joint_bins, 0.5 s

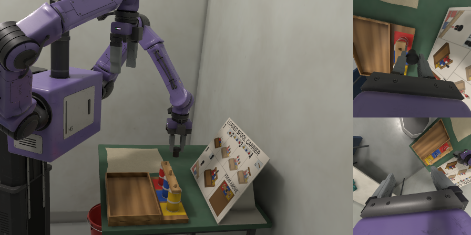R joints 157 32 75 89 26 -147 121, 338 -117 1355, 0 0 -100, 0 100 0, 94. L joints 158 5 4 121 0 -44 -38, 431 235 978, 0 1 -100, 87 50 1, 32. Torso joints 761. Base. Camera 769 -1071 1569, -25 91 -32, 95 29 10

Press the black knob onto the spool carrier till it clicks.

128 127 128 128 128 128 128 255 112 100 160 107 144 126 156 58 128 128 128 128
